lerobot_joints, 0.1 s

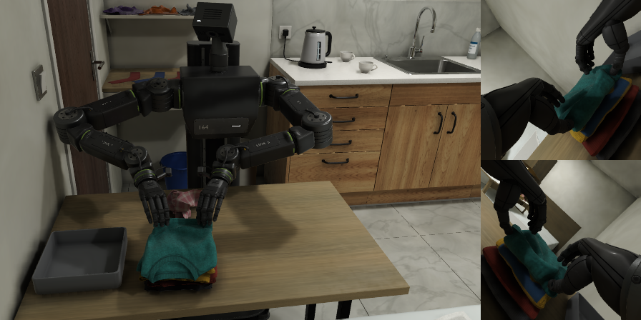R joints 65 69 -81 120 13 -38 72, 563 -218 865, 49 14 -86, 83 24 50, 37, tips 12 16 105, 17 66 105, 3 65 105, -11 64 102, -24 66 92. L joints 84 15 -101 99 12 -58 89, 573 -109 866, 45 -22 -87, -78 38 -50, 34, tips 13 -16 105, 18 -63 105, 3 -62 105, -11 -63 102, -23 -65 92. Torso joints 610. Base. Camera 1531 -202 1489, -89 17 -42, 18 98 2
{"right_j1.pos": 65.1, "right_j2.pos": 68.6, "right_j3.pos": -80.6, "right_j4.pos": 120.3, "right_j5.pos": 12.8, "right_j6.pos": -38.0, "right_j7.pos": 71.9, "right_grip.pos": 46, "right_thumb_x.pos": 12.5, "right_thumb_y.pos": 15.9, "right_thumb_z.pos": 104.6, "right_index_x.pos": 17.1, "right_index_y.pos": 65.7, "right_index_z.pos": 105.3, "right_middle_x.pos": 3.4, "right_middle_y.pos": 65.3, "right_middle_z.pos": 105.2, "right_ring_x.pos": -11.0, "right_ring_y.pos": 63.7, "right_ring_z.pos": 102.3, "right_little_x.pos": -23.5, "right_little_y.pos": 65.7, "right_little_z.pos": 91.9, "left_j1.pos": 84.4, "left_j2.pos": 14.7, "left_j3.pos": -101.3, "left_j4.pos": 99.3, "left_j5.pos": 12.4, "left_j6.pos": -57.7, "left_j7.pos": 89.4, "left_grip.pos": 42, "left_thumb_x.pos": 12.6, "left_thumb_y.pos": -16.1, "left_thumb_z.pos": 104.6, "left_index_x.pos": 17.6, "left_index_y.pos": -62.9, "left_index_z.pos": 105.3, "left_middle_x.pos": 3.2, "left_middle_y.pos": -62.5, "left_middle_z.pos": 105.2, "left_ring_x.pos": -10.7, "left_ring_y.pos": -63.3, "left_ring_z.pos": 102.3, "left_little_x.pos": -22.9, "left_little_y.pos": -64.7, "left_little_z.pos": 91.6, "t1.pos": 609.6, "forward.pos": 0.0, "left.pos": 0.0, "turn_left.pos": 0.0}

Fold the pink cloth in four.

{"right_j1.pos": 65.6, "right_j2.pos": 68.0, "right_j3.pos": -80.6, "right_j4.pos": 119.6, "right_j5.pos": 13.7, "right_j6.pos": -37.9, "right_j7.pos": 71.3, "right_grip.pos": 51, "right_thumb_x.pos": 12.5, "right_thumb_y.pos": 12.9, "right_thumb_z.pos": 104.6, "right_index_x.pos": 18.1, "right_index_y.pos": 65.7, "right_index_z.pos": 105.3, "right_middle_x.pos": 3.4, "right_middle_y.pos": 66.3, "right_middle_z.pos": 105.2, "right_ring_x.pos": -10.0, "right_ring_y.pos": 66.7, "right_ring_z.pos": 102.3, "right_little_x.pos": -23.5, "right_little_y.pos": 67.6, "right_little_z.pos": 91.9, "left_j1.pos": 84.7, "left_j2.pos": 14.3, "left_j3.pos": -101.1, "left_j4.pos": 98.5, "left_j5.pos": 12.8, "left_j6.pos": -57.3, "left_j7.pos": 89.0, "left_grip.pos": 49, "left_thumb_x.pos": 12.6, "left_thumb_y.pos": -14.1, "left_thumb_z.pos": 104.6, "left_index_x.pos": 17.6, "left_index_y.pos": -63.9, "left_index_z.pos": 105.3, "left_middle_x.pos": 3.2, "left_middle_y.pos": -64.5, "left_middle_z.pos": 105.2, "left_ring_x.pos": -10.7, "left_ring_y.pos": -64.3, "left_ring_z.pos": 102.3, "left_little_x.pos": -22.9, "left_little_y.pos": -66.7, "left_little_z.pos": 91.6, "t1.pos": 609.6, "forward.pos": -0.1, "left.pos": 0.2, "turn_left.pos": 0.0}
